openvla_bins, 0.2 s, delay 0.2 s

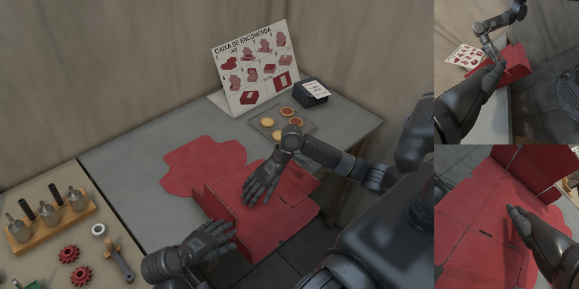R 189 159 1232, 17 60 78, -82 52 -23, 30, tips 56 104 75, 27 144 96, 4 153 102, -17 145 97, -40 123 85. L -18 313 975, 14 57 81, -63 68 -37, 28, tips 56 -104 74, 27 -141 101, 5 -153 102, -18 -145 97, -40 -123 85. Base. Camera 1838, 0 -71 -71

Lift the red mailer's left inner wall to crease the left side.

128 128 128 128 128 128 39 128 128 128 128 128 128 128 128 128 128 128 128 128 128 128 114 131 106 128 129 128 77 128 128 128 128 128 128 128 128 128 128 128 128 128 128 128 128 128 128
